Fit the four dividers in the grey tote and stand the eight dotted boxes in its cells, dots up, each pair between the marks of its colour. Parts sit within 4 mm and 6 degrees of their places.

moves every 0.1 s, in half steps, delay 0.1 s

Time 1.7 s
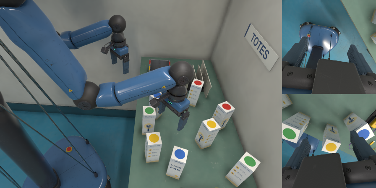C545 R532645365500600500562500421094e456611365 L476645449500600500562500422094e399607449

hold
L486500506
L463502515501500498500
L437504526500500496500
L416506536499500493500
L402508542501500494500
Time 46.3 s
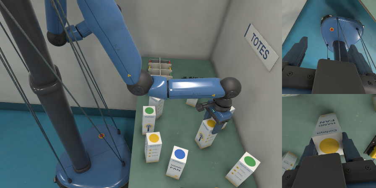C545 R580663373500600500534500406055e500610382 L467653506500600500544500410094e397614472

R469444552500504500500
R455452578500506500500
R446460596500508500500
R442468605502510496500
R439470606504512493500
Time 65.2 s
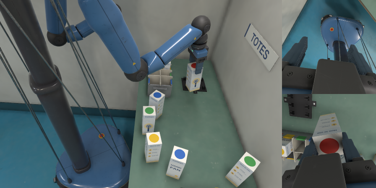C545 R568636441516598508523504403055e497610401 L467653506500600500544500410094e398614472

R418460577522512489500
R419462575523512490500
R421466574526512493500
R426472579523512498500
R430480583521512504500
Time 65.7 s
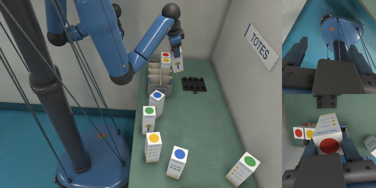C545 R546626462527593526512523403055e482614400 L467653506500600500544500410094e398614472

R433486587519510507500
R436490593515508510500
R443494594509508514500
R449496591502508514500
R466498579492506516500
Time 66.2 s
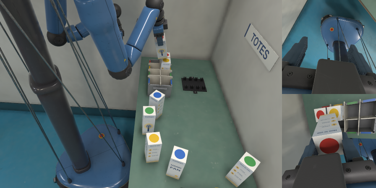C545 R527623489521592534499535406055e481612411 L467653506500600500544500410094e397614472

R483502563486502515500
R497508550481502515500
R501514541480502512500
R505522534481500511500
R505530525482500509500
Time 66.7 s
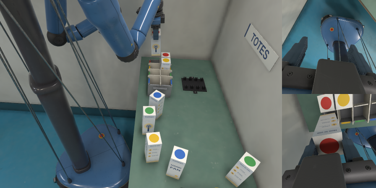C545 R525626502510598518494519402055e487605426 L467653506500600500544500410094e397614472

R507534522484500510500
R510536521484500510500
R510536516485500508500
R507532513488500505500
R504518506494500504500
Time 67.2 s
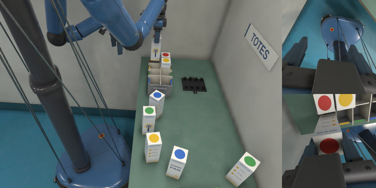C545 R528637508500600501493501400055e492596438 L467653506500600500544500410094e397614472

hold
R500498500
hold
hold
R502498501500498500500
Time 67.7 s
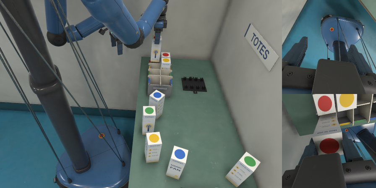C545 R528637508500600500493500400055e493595438 L467653506500600500544500410094e397614472

R502500501
R502504501
R500508500
R502516496
R503526495
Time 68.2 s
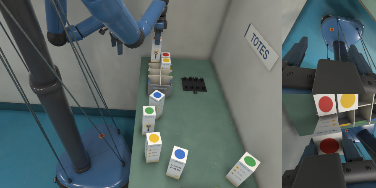C545 R528639509500600500494500400055e493595438 L467653506500600500544500410094e397614472

R502536496
R501546498
R500558500
R499566502
R497564501
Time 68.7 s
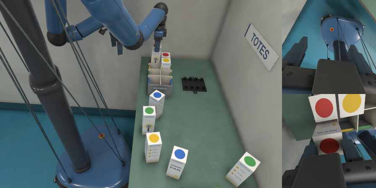C545 R529652508500600500493500400055e492596437 L467653506500600500544500410094e397614472

R498558499
R500546500
R500530500
R500514500
hold
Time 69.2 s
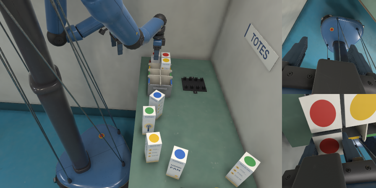C545 R528666508500600500493500400055e493596437 L467653506500600500544500410094e397614472

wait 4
R499498497
hold
hold
hold
R500498500500500500519
hold
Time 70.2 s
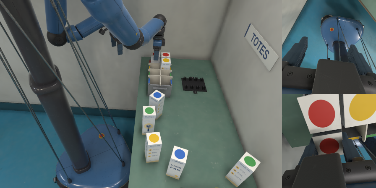C545 R528666508500600500494500400055e493596437 L467653506500600500544500410094e397614472

hold
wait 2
R498500499
hold
hold
R500486500
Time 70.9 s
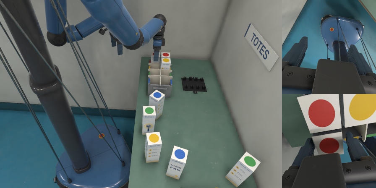C545 R528666508500600500493500400074e492596437 L467653506500600500544500410094e397614472

R500460500
R500446500
R500446500
R500462500
R500482500
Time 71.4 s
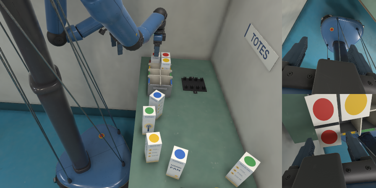C545 R528655508500600500494500400074e492597436 L467653506500600500544500410094e397614472

R500496500
hold
hold
B498497500
B494490500
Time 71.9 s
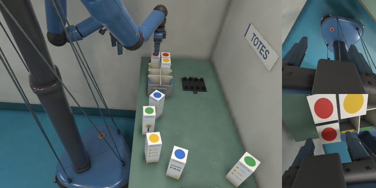C545 R528653508500600500494500400074e492597436 L467653505500600500544500410094e397614471

B489481500
B485472500
B481465500
B478461499
B478461499
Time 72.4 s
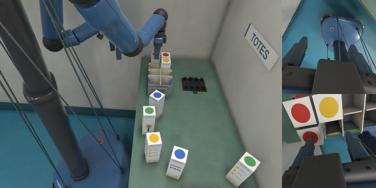C545 R527653492500600500494500400074e492596423 L466653490500600500544500410094e397614458

B479463500
B482467500
B485474500
B490483500
hold
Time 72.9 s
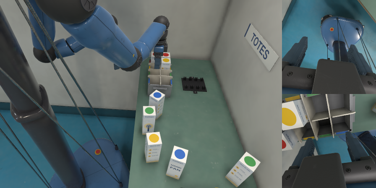C545 R526653470500600500493500400074e490597401 L465653468500600500544500410094e396614436

hold
hold
hold
hold
hold
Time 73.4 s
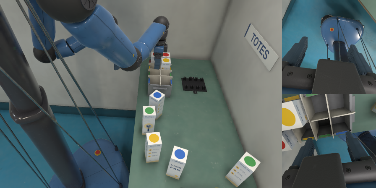C545 R526654471500600500493500400074e490597399 L465653469500600499544499410094e395614434

hold
hold
hold
hold
R514500478500498500500
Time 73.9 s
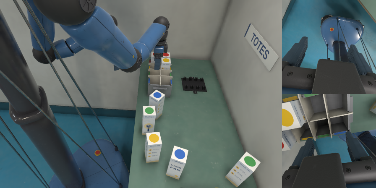C545 R526653470500600500493500400074e490597399 L465653468500600500544500410094e395614434

R529500448500494500500
R543500421500490500500
R552500403500488500500
R558502395500486500500
R559502393500484500500
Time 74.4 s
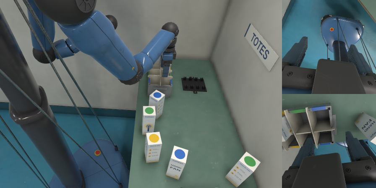C545 R537653451500600500502500400074e491603388 L465653468500600500544500410094e395614434

R558502395498484499500
R558502395498482499500
R558500395498482499500
R559500393498482499500
R561500394500482500500
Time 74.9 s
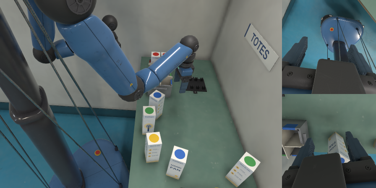C545 R555654419500600500520500402074e493609370 L465653468500600500544500410094e395614434

R561502394499482502500
R558502395498480499500
R558500395498480499500
R560500396498482499500
R560500396498482499500
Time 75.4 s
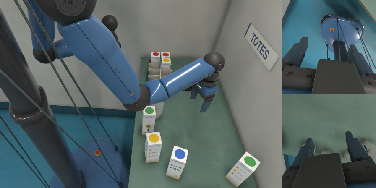C545 R570654392499600501536501407074e497610362 L465653468500600500544500410094e395614434

R558500395498480499500
R561500394500480500500
R561500394500482500500
R559500393498484499500
R558500395498484499500
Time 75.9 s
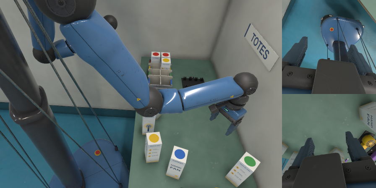C545 R586654363499600501552501415074e507606354 L465653468500600500544500410094e395614434

R559500398498484499500
R558498400499486497500
R553498406499488497500
R541500429500490500500
R526500453500494500500
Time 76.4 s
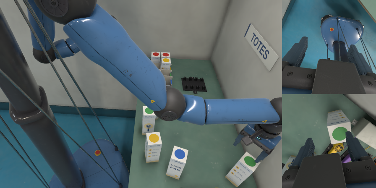C545 R602655335500600500563500422074e521597343 L465653468500600500544500410094e395614434

R514498478
R503498495
hold
hold
hold
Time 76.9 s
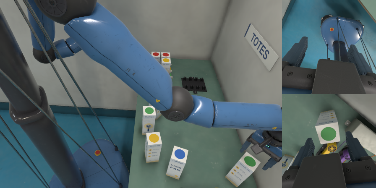C545 R604654331500600500564500424074e525593340 L465653468500600500544500410094e395614434

hold
R502500501
R502500501
R502500501
hold
hold
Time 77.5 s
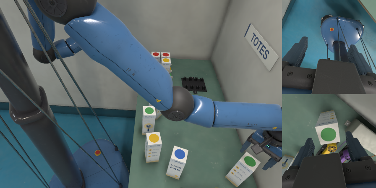C545 R605655331500600500564500423074e525593340 L465653468500600500544500410094e395614434

R497524501500500500494
R496550500
R497556501
R500546500
R500528500498500499494
